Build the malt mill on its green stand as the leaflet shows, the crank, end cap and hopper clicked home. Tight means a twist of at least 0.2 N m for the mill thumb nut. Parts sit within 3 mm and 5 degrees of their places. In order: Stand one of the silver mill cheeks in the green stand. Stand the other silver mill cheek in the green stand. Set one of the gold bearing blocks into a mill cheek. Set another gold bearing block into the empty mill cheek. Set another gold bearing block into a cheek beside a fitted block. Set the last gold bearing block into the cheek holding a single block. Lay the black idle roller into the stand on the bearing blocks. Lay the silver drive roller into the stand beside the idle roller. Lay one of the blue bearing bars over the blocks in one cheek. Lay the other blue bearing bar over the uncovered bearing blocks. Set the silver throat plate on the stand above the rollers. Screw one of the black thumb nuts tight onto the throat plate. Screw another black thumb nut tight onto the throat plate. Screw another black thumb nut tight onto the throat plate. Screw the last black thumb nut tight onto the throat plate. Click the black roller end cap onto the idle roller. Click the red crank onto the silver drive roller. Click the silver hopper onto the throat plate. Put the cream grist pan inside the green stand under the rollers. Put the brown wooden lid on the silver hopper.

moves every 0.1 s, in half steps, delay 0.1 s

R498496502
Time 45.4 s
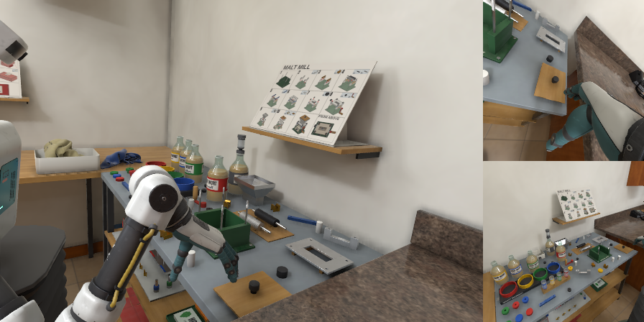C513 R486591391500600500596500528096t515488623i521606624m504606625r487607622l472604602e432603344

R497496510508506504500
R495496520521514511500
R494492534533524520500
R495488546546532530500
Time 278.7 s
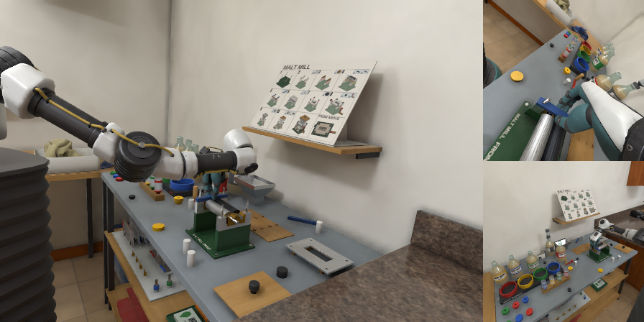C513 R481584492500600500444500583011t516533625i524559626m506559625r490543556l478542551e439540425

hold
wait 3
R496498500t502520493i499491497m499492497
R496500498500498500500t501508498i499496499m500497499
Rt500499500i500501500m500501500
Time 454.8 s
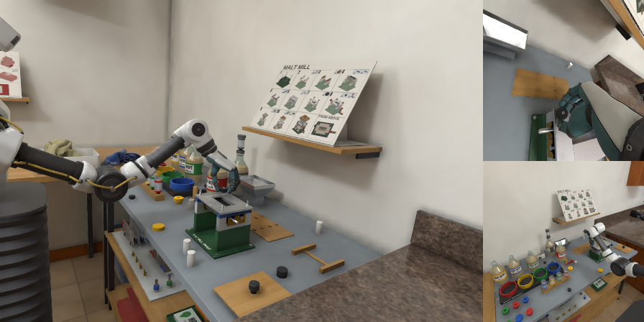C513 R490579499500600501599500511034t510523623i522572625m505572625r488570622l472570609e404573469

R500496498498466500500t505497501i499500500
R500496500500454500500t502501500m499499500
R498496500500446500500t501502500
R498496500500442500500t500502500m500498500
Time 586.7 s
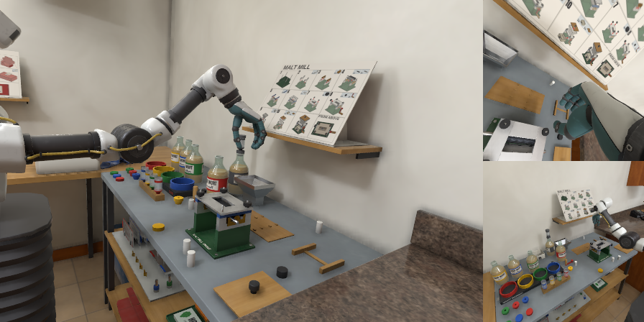C513 R506538491505599489593499536035t515522624i521572625m504572625r487572622l472574609e425537459

B521555543
B522557545
B522556544
B520550540
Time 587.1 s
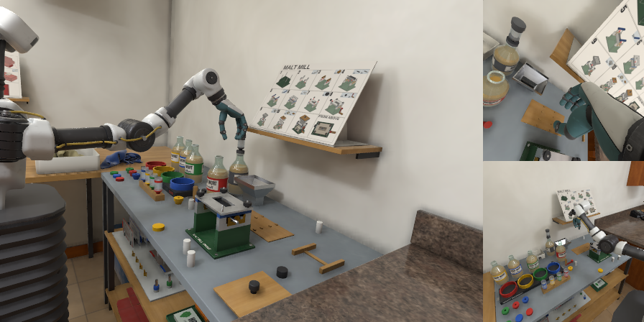C513 R490538538507599489588499547035t515522624i521572625m504572625r487572622l472574609e415537494

B517543534
B513533526
B508520516
hold
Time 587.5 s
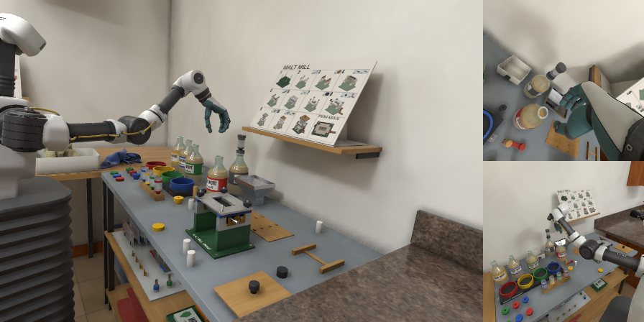C513 R473538575508599489583499556035t515522624i521572625m504572625r487572622l472574609e402537524

hold
hold
hold
hold
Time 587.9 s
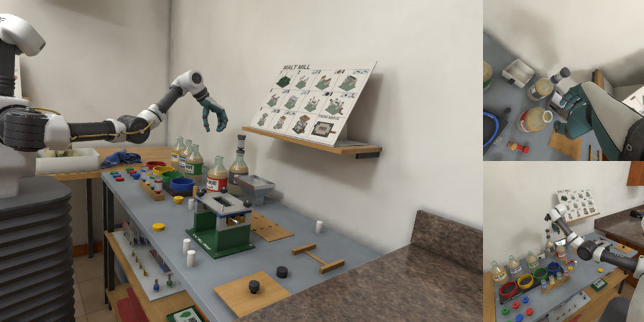C513 R473538575508599490583499556035t515522624i521572625m504572625r487572622l472574609e402537524

hold
hold
hold
hold
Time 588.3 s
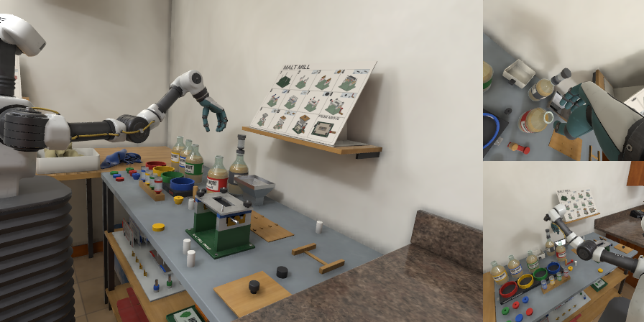C513 R472538576508599490582499557035t515522624i521572625m504572625r487572622l472574609e402537524

hold
hold
Ri500500501
Rt500495501i500507502m501494497r500498499
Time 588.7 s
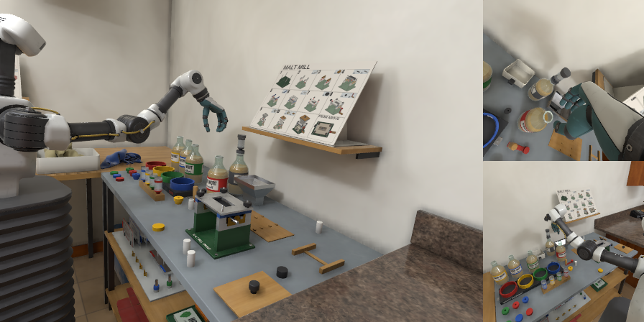C513 R472538576508599490582499557035t515522624i521572625m504572625r487572622l472574609e402537524

Rt500484502i498518502m501479483r501484490l502491498
Rt500473501i496527500m502475466r502469470l506472485
Rt500471498i495526497m502480458r502473456l507466467
Ri496516496r502486461l504476455
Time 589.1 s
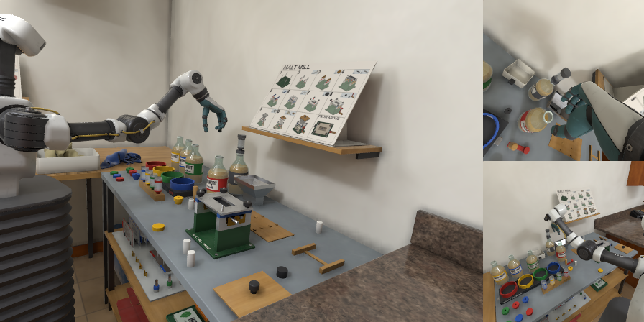C513 R472538576508599490582499557055t515502626i518595627m505548600r489547602l476554601e402537524

Rm501497485r501497477l501492468
Rm500499494l500500483
Rm500500496r500500494l500501495
R496504502498496500500t500507501i500492500
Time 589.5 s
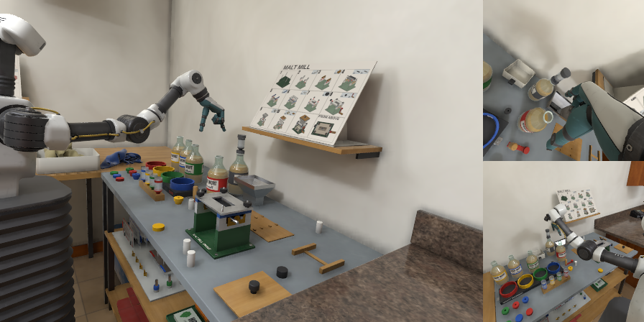C513 R472538576508599490582499557069t515488623i515602625m506543577r490539570l479538562e402537524

R492524508496482498500t500511501i500488500r500501497
R489550517492466496500t500515501i500489500m500500499
R485576527488450497500t500512500i500489500
R482592533486438495500t500512500i500487500
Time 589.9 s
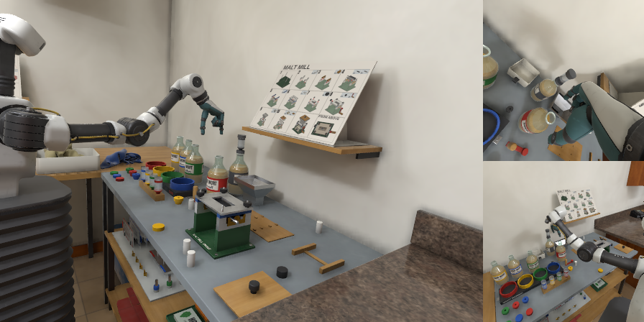C513 R472545578511599487573501569051t515501624i515590625m506543575r490540566l479539560e402543524

R478602533487432491500t500513500i500488500
R476608531489430489500t500512500i500488500
R474612529491430486500t500511500i500495500
R469612528495430486500t500504500
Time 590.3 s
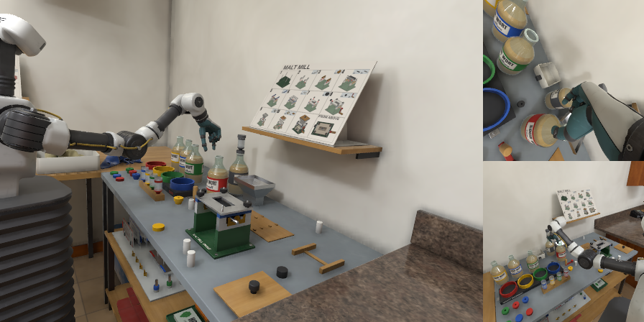C513 R468566585523596486535505594029t515516624i515575625m506543574r490540566l479539560e399558522

R465614526497432484500t501510498i501487497m500500499r500500498l500500498
R465614524501436484500t500502500i500498500m500501500r500500499l500500499
R467610520503444484500t501513497i501486497m500500499r500500499l500500499
R473596514503458488500t499498501i499505501
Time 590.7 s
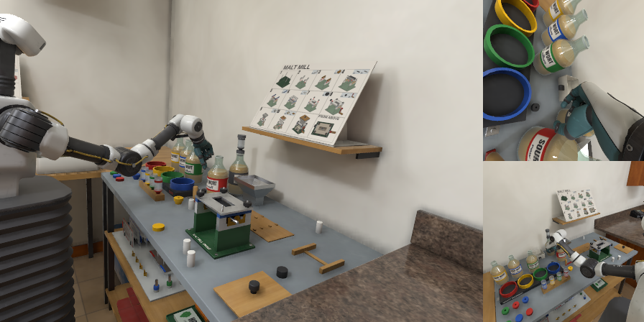C513 R464586590536593496496505600017t515523624i516567624m506543573r490540565l478539559e396569519

R480576507502474492500m500500501r500500501l501500501
R488552503502486496500
R492526500
Rt500499500
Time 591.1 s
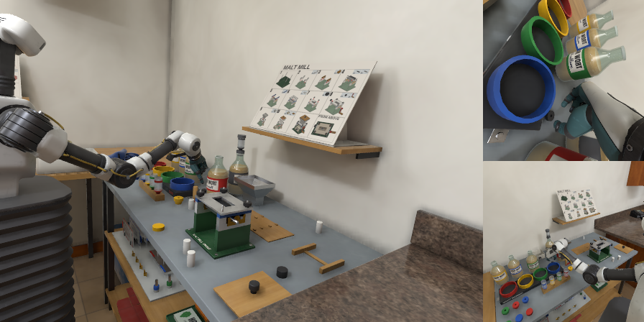C513 R460603592542591507475505597021t515522624i515571625m506544574r490540566l479539560e393578515

hold
hold
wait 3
R508516500500498498500
R516536501
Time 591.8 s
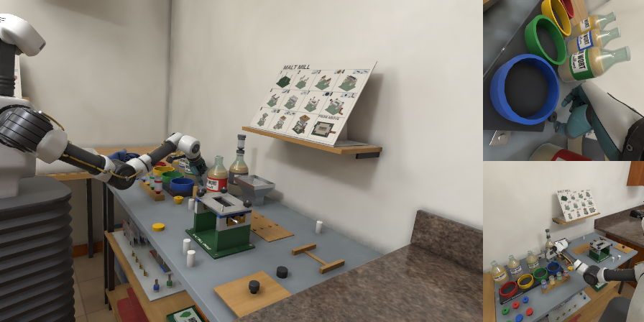C513 R460603592542591507475504597021t515522624i515572625m506544574r490540566l479539560e393578515

R520544503
R516536503t500505500i500496500
R508520502
Rt500505500i500496500
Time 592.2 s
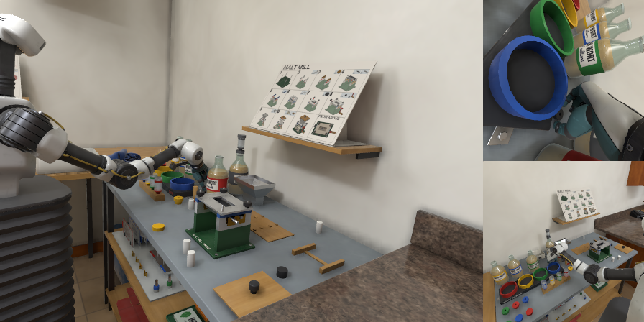C513 R464611593542591507474505596020t515522624i515571625m506544574r490540566l479539560e395578514

R498496500t500505500i500496500
Rt500504500i500496500
Rt500504500i500496500
Rt501503499m500500499
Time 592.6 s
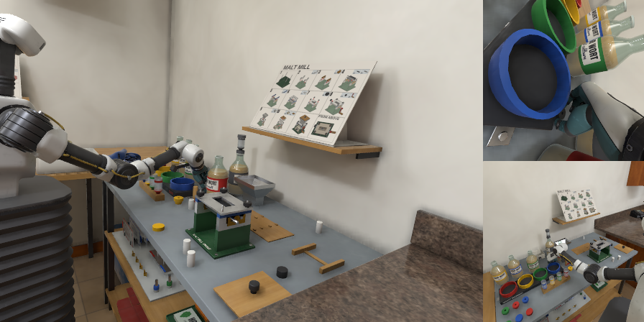C513 R464612593542590507474505596013t515528625i515567625m506544574r490540566l479539560e395577514

Rt501509498i501492498m500500497r500500498l500500498
Rt501514496i502487496r500500497l500500497
Ri502487496m500500497l501500497
R496486498t501515496i502486496m500500497r500500497l501500497
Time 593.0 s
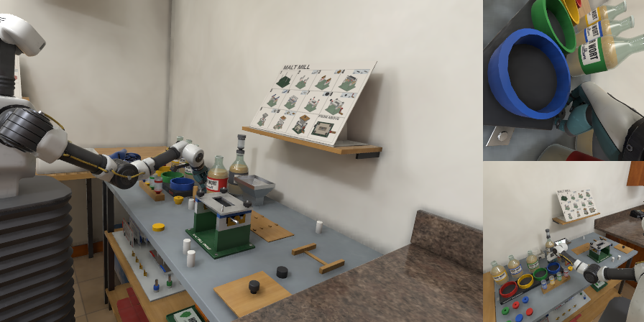C513 R464612593542590507474505596011t514529624i515565625m506544572r490540564l479539558e395577514

R494466498t502515496m500500497r500500497
R488444493500500498500m500500497l500500498
R477430483500500496500m500500497r500500497l500500498
R474418465502504494500
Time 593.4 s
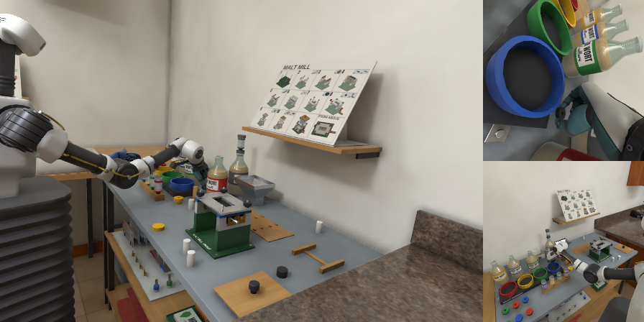C513 R463605592543590507474505596010t514529624i515565625m507544568r490540561l479539555e394578514

R481400447504510492500t503515496m500500497r500501497l500501498
R494388432505516488500
R506386424507520488500m500500497l500501498
R514386419507522488500m500501498r499501498
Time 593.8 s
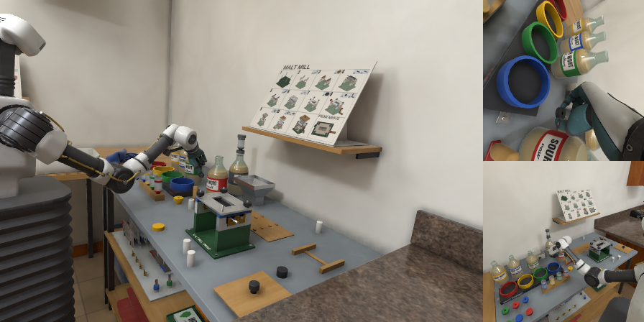C513 R461589583548587507479504598010t514529624i515565625m507544565r491541558l479540553e392582513

R521390417507524488500
R529392416507526490500
R538398418506526492500r500502499l500501499
R552414431502522500500
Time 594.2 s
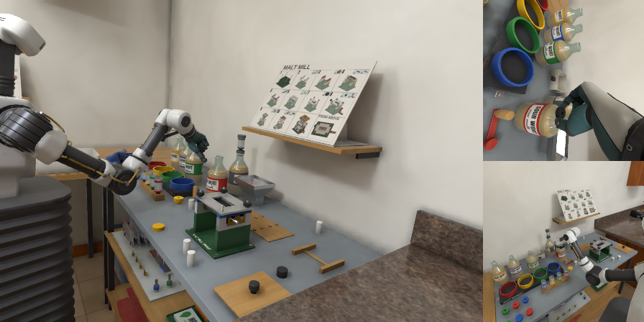C513 R466565565557582503497498600011t515529624i515565625m507545563r490541557l479540551e399580509

R565444450495516512500
R564476470489510519500
R549500487489504521500
R526508499493500514500
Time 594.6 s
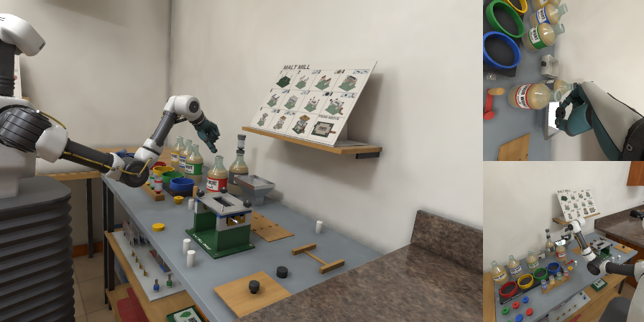C513 R478557556550586494507502600011t515529624i515565625m507545563r490543556l478541551e411569506

R508504500
hold
hold
B498499497
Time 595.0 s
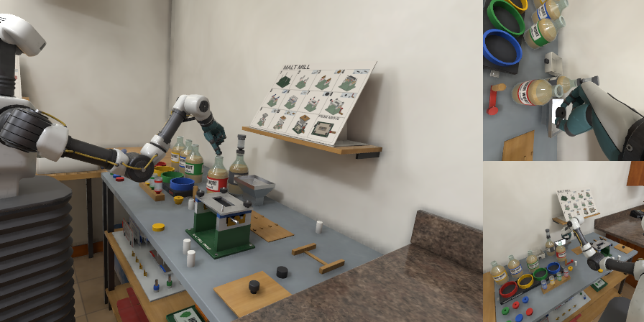C513 R480558556546589493507505600011t515529624i515565625m507545563r490543556l478541551e412568506

B491494489
B480488477
R495494490502500500500 B470482466
B463479458
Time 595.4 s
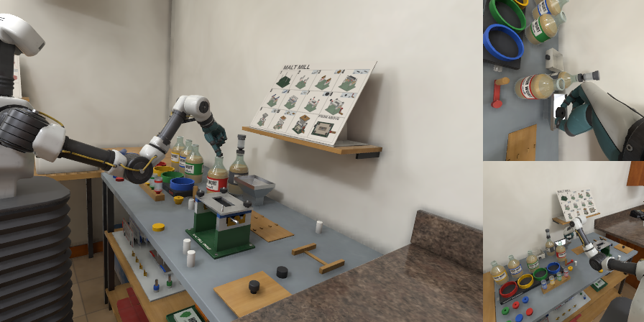C513 R482559547545589491510505599011t515529624i515565625m507545563r490543556l478541551e412568498

B460477454
B458476452
B460477453
B465480459
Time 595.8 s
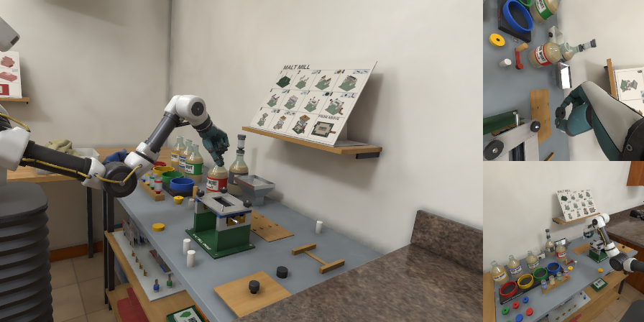C513 R485558503544589486523504597011t515529624i515565625m507545563r490543556l478541551e410568465

B472483467
R498496506 B482488478
B492495490
hold
